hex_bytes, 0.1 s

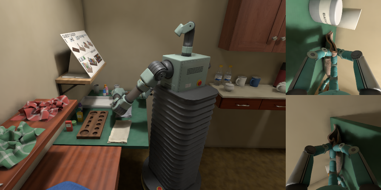R -1 662 1455, -11 37 92, -55 75 -37, 3, tips 0 -13 145, 6 4 142, -8 3 143. L -178 660 1450, 12 37 92, -57 -74 37, 4, tips 0 12 144, 7 -4 142, -10 -3 143. Base. Camera 1511, 2 43 90, 100 -4 0

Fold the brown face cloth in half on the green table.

800800800800800800EE0800800800800800800800800800800800800800800800F46800800800800800800800800800800800800
